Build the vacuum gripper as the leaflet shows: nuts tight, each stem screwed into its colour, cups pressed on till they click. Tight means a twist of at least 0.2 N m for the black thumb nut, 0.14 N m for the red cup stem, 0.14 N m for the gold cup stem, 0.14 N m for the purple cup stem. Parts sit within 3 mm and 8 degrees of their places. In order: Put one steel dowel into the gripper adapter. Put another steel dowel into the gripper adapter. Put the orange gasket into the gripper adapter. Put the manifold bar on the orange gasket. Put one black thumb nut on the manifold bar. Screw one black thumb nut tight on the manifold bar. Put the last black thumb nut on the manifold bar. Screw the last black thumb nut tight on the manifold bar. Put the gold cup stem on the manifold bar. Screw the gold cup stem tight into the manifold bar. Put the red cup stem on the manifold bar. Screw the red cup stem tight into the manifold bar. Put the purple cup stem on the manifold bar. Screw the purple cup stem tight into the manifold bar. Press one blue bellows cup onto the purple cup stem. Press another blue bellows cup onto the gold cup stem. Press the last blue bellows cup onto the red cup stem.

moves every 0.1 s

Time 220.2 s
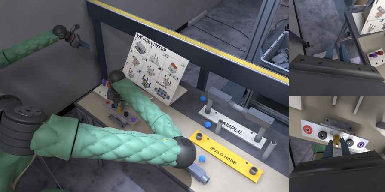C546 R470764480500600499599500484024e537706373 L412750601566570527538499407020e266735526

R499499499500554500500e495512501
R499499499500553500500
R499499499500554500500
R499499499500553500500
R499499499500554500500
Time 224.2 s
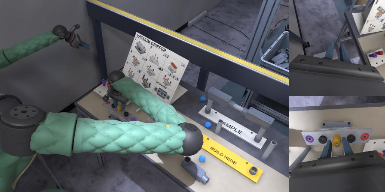C546 R470765480500600501413500549034e542690377 L412750601566570527538499407020e266735526

hold
hold
hold
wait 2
R499499499500523500500
R499499499500545500500
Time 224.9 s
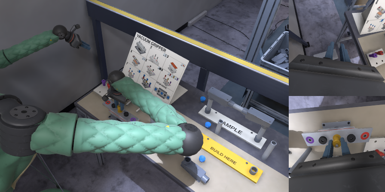C546 R470765480500600501415500552024e542691377 L412750601566570527538499407020e266735526

R499499499500553500500e497510503
R499499499500553500500
R499499499500554500500
R499499499500554500500
R499499499500554500500
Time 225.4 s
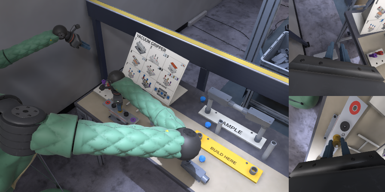C546 R470765480501600500507500600024e540696375 L412750601566570527538499407020e266735526

R499499499500554500500e496511503
R499499499500554500500
R499499499500555500500
R499499499500554500500
R499499499500555500500e496511502
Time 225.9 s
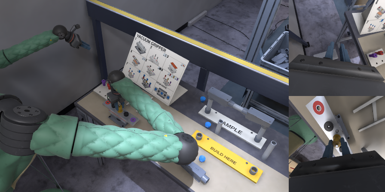C546 R470765480501600500588500548024e539702374 L412750601566570527538499407020e266735526

R499499499500553500500
R499499499500554500500
R499499499500555500500
R499499499500554500500
R499499499500554500500e495512501
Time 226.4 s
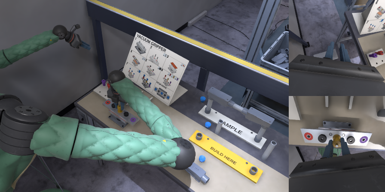C546 R470765480500600499588500452024e536708372 L412750601566570527538499407020e266735526

R499499499500552500500
R499499499500544500500
R499499499500537500500
R499499499500533500500
R499499499500529500500
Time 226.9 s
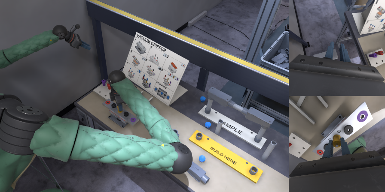C546 R470765480499600500529500404024e534713371 L412750601566570527538499407020e266735526

R500499500500518500500
hold
hold
hold
R500499499500501500511
R500498499
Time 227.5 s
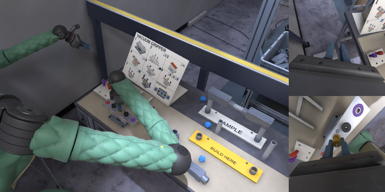C546 R470765480499600500514500401024e534714371 L412750601566570527538499407020e266735526

hold
hold
hold
hold
R499489499
R499479501500498500500
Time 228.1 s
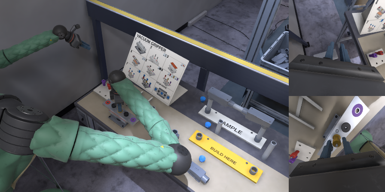C546 R470763480499600500513500401035e534714371 L412750601566570527538499407020e266735526

R497476506500488500500e503491516
R494480513500476500512
R491486522500466500500
R489492528500460500500
R487497530500457500500
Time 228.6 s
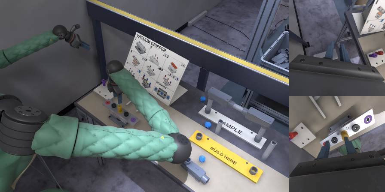C546 R467755488499600499557500418047e534710382 L412750601566570527538499407020e266735526

R487498531501455500500
R488500530501456500500
R488502530501457500500
R488503530501457500500e492494537
R488504530501456500500
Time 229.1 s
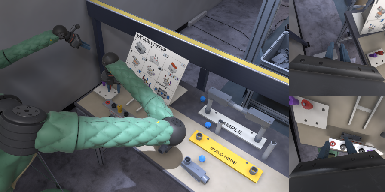C546 R460756505500600499599500486047e531708401 L412750601566570527538499407020e266735526

R489505530501456500500
R488506530500457500500
R488507530500456500500
R489508529501456500500
R489509529501456500500
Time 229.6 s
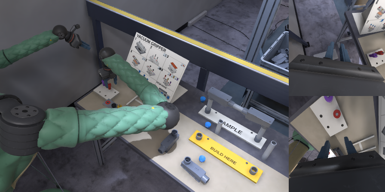C546 R454761522500600499578500562047e526705418 L412750601566570527538499407020e266736526

R489510528501458500500
R489512526501462501500
R491513524501470501500
R493514517500483500500
R495512512
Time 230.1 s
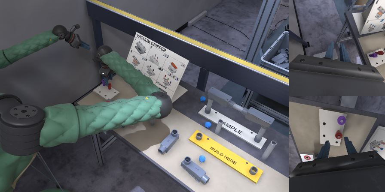C546 R449768536500600499530501595047e519704431 L412750601566570527538499407020e266735526

R498507505
hold
hold
hold
hold
R501499498
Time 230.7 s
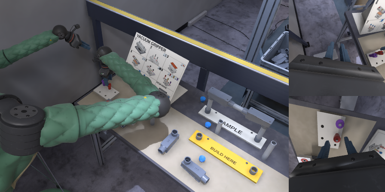C546 R448770537500600500530500596047e518705432 L412750601566570527538499407020e266735526

hold
hold
hold
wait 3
R501507499500500500488
R501515499
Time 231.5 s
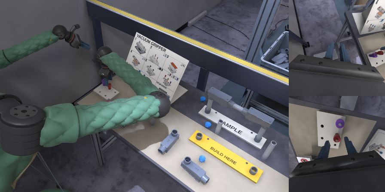C546 R449770537500600500530500595047e518706432 L412750601566570527538499407020e266735526

R500517499
R500513499
R500508499
R500503498
hold
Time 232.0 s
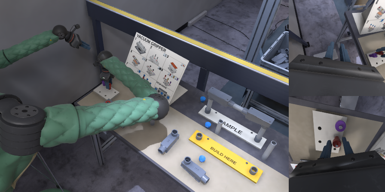C546 R449778537500600499530501596035e516708431 L412750601566570527538499407020e266735526

hold
R501498499501500500466
hold
hold
hold
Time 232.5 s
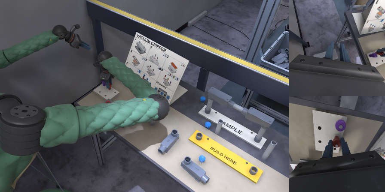C546 R449778537500600500530500596024e517708431 L412750601566570527538499407020e266736526

hold
hold
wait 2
R500491499500497500500
R500483497500492500500
R501479492500480500500
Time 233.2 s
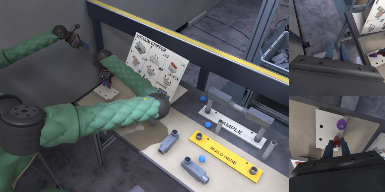C546 R449774537500600500521500598024e517707431 L412750601566570527538499407020e266735526

R501479486500468500500
R501481482499462500500
R502482479499459500500
R502484477500459501500
R502486476500460501500
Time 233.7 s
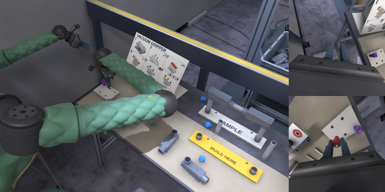C546 R450765527500600501451499587024e524697426 L412750601566570527538499407020e266735526

R501488476500460500500
R501488475500459500500
R501489475499459500500
R502490475499460500500
R502491475500460500500
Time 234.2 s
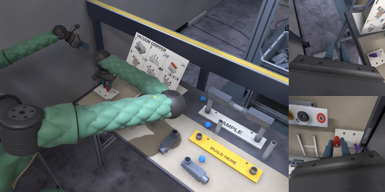C546 R450760514500600500404500530024e530690419 L412750601566570527538499407020e266736526

R502493474500460500500
R502494473500459500500
R502496473500460500500e508489486
R502499474500468500500e507490487
R502501475499476500500e506495487
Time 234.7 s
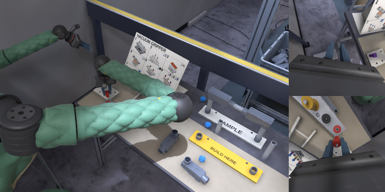C546 R451758502500600501406500467024e536683409 L412750601566570527538499407020e266735526

R501505480499487500500
R501508486500495500500
R500506492
hold
hold
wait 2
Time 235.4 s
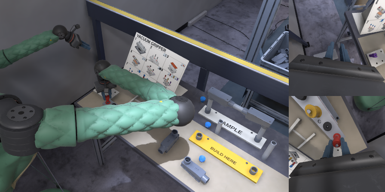C546 R452761495500600500410500456024e537684405 L412750601566570527538499407020e266735526

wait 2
R500500499
R500501499
R499502499
R499502499
R500503499
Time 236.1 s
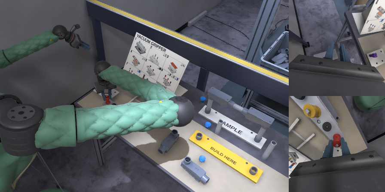C546 R452763495500600500410500456024e537685405 L412750601566570527538499407020e266735526

R500502499
R500501499
R500502499
R500502499
hold
hold
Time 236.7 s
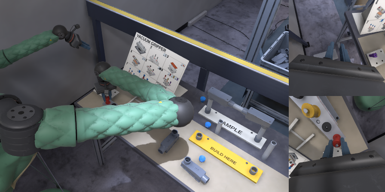C546 R452764496500600500410500456024e537685405 L412750601566570527538499407020e266735526

R500501499500522500500
R500501499500544500500
R500501499500553500500
R500501499500555500500
R500501499500555500500
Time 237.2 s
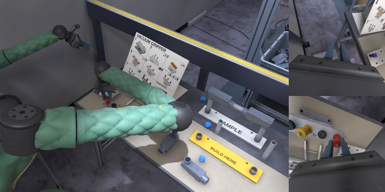C546 R452764496500600500403500525024e536691403 L412750601566570527538499407020e266735526

R500501499500554500500e497513499
R500501499500556500500
R500501499500555500500
R500500499500555500500
R500500499500554500500
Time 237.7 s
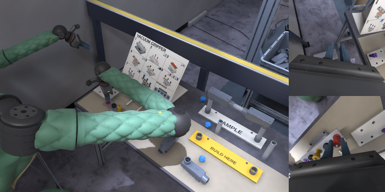C546 R452764496500600500469500595024e535698401 L412750601566570527538499407020e266735526

R500500499500554500500
R500500499500554500500
R500500499500555500500e495515499
R500500499500555500500
R500500499500555500500
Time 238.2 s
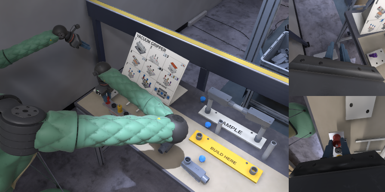C546 R452764495500600500563500577024e533705399 L412750601566570527538499407020e266735526

R500500499500554500500
R500500499500555500500
R500500499500555500500
R500500499500554500500e493516499
R500500499500555500500
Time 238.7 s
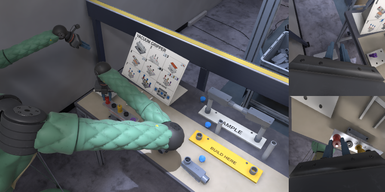C546 R452764495500600500600500499024e530714397 L412750601566570527538499407020e266735526

R500500499500554500500
R500500499500554500500
R500500499500554500500
R500500499500555500500
R500500499500554500500
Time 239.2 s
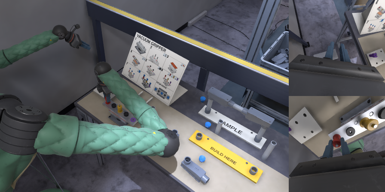C546 R452764495500600500544500410024e525724394 L412750601566570527538499407020e266735526

R500500499500554500500
R500500499500554500500e488520499
R500500499500550500510
R500500499500532500500
hold
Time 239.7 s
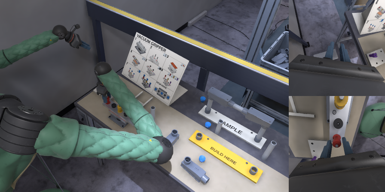C546 R452764495500600500460500408034e520733392 L412750601566570527538499407020e266735526

hold
R500498499500496500500
R500498499500478500500
R500499499500458500500
R500499499500448500500
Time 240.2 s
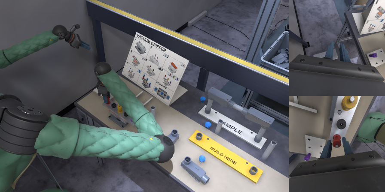C546 R452764496500600500490500401034e522730393 L412750601566570527538499407020e266735526

R500499498500448500500
R500498499500446500500
R500498499500446501500
R500498499500446501500
R500498498500446500500
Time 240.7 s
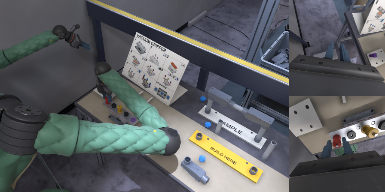C546 R452765495500600499577500436034e527720395 L412750601566570527538499407020e266735526

R500498499501447500500e507481507
R500499499500446501500
R500499499500445501500
R500499499500446500500
R501498499501447500500
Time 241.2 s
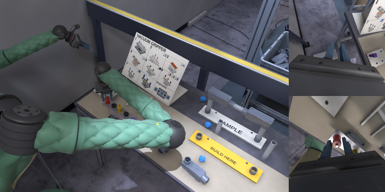C546 R452765495500600500595500530034e531710398 L412750601566570527538499407020e266735526

R500498499500447500500
R500498499500447500500
R499499499500447500500
R499499499500447501500e503485508
R500498499500446500500
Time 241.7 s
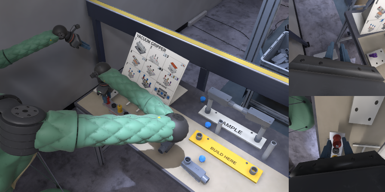C546 R452765495500600500527500596034e534702400 L412750601566570527538499407020e266735526

R500498499500447500500
R500499499500446500500
R500499499500447500500
R500499498500447500500
R500498499500446500500
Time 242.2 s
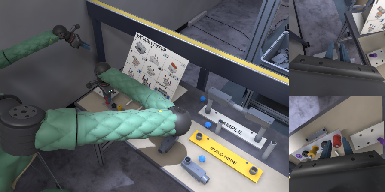C546 R452764495500600500434500575034e535695402 L412750601566570527538499407020e266735526

R500498499500451500500e501487508
R500498499500468500500
hold
hold
R500499499500500500466
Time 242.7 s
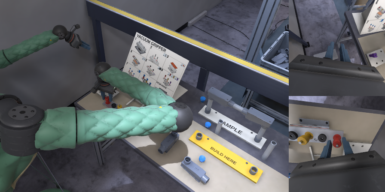C546 R452764495500600500407500537034e536691403 L412750601566570527538499407020e266735526

hold
hold
hold
hold
hold
R500499499500522500500
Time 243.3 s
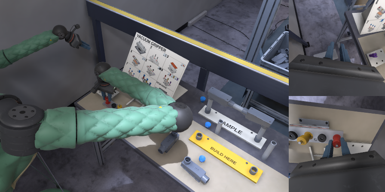C546 R452764495500600500407500537024e536691403 L412750601566570527538499407020e266735526

R500499499500544500500
R500499499500554500500
R500499499500554500500
R500499499500554500500
R500499499500554500500e496513499
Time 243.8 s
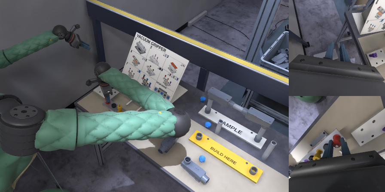C546 R452765495500600500472500596024e535698401 L412750601566570527538499407020e266735526

R500499499500554500500
R500499499500553500500
R500499499500554500500
R500499499500553500500
R500499499500553500500
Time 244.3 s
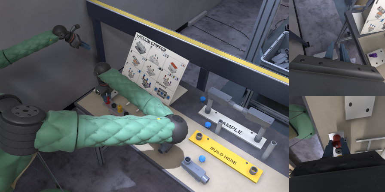C546 R452765495500600500566500575024e532706399 L412750601566570527538499407020e266735526

R500499499500552500500e495514499
R500499499500552500500
R500499499500554500500
R500499499500553500500
R500499499500553500500
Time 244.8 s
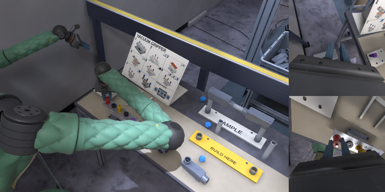C546 R452765495500600500599500487024e530714397 L412750601566570527538499407020e266735526

R500499499500553500500
R500499499500553500500
R500499499500554500500
R500499499500554500500e491517499
R500499499500553500500
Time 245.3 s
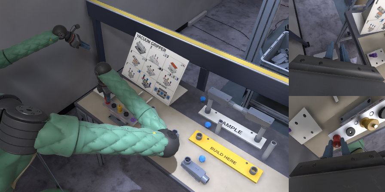C546 R452765495500600500544500410024e525724394 L412750601566570527538499407020e266735526

R500499499500554500500
R500499499500553500500
R500499499500550500510
R500499499500531500500
R500499499500511500500
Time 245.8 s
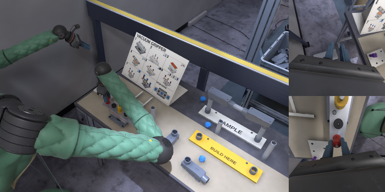C546 R452765496500600500460500408029e520733392 L412750601566570527538499407020e266735526

hold
R500499499500496500500
R500499499500478500500
R500499499500458500500
R500498499500448500500
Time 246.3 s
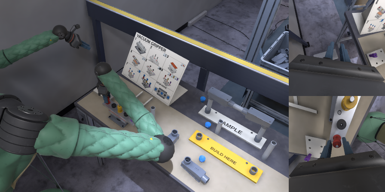C546 R452765496500600500479500402034e522730393 L412750601566570527538499407020e266735526

R500498498500446500500
R499498498500447501500
R500498499500446501500
R500499499500446500500e509480507
R500499499501446500500
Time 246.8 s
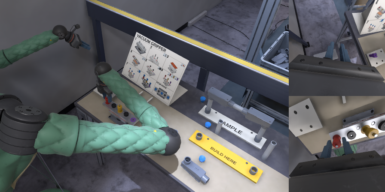C546 R452765495500600499571500429034e527719395 L412750601566570527538499407020e266735526

R500498499500447500500
R500498499500446500500
R500498499500447500500
R500499499500447501500
R500498499500447501500
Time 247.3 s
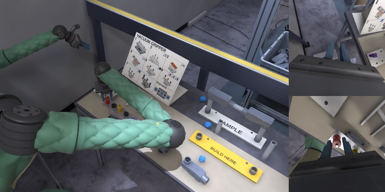C546 R452765495500600500596500529034e531710398 L412750601566570527538499407020e266735526

R500498499500446500500
R499499499500447500500e504484509
R499499499500446500500
R500498499500447500500
R500498499500446500500
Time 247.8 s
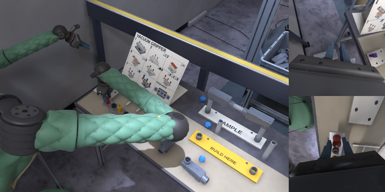C546 R452765495501600500527500596034e534701400 L412750601566570527538499407020e266735526

R500498499500448501500
R500499498500447501500
R500499499500447500500
R500499499500446500500
R500498500500447500500e502484509
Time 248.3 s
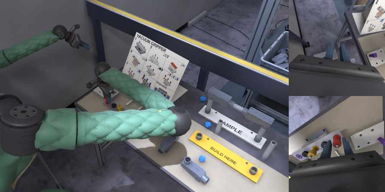C546 R452765495500600500435500576034e535695402 L412750601566570527538499407020e266735526

R500499499500450500500
R500498499500468500500
hold
hold
R500499499500500500466
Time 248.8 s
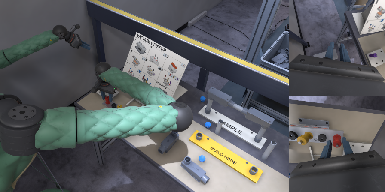C546 R452765495500600500407500537034e536690403 L412750601566570527538499407020e266735526

hold
R499499499
hold
hold
hold
R500499498500522500500
